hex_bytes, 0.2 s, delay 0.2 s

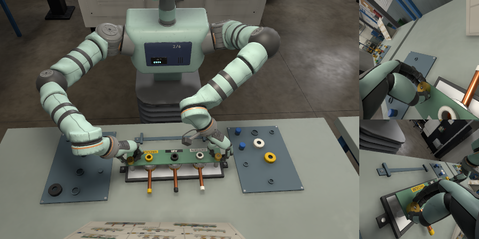R -144 691 428, 0 100 0, 89 0 46, 18, tips 13 23 104, 20 54 105, 5 54 105. L 143 693 447, 1 100 0, -96 1 28, 18, tips 13 -25 104, 21 -55 105, 6 -56 105. Base. Camera 771, 2 75 66, 100 -2 0

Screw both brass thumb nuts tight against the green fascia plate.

8037FF800802803A6FF5D8008008008008008008008008008008008008047FBA72F70800800800800800800800800800800800800
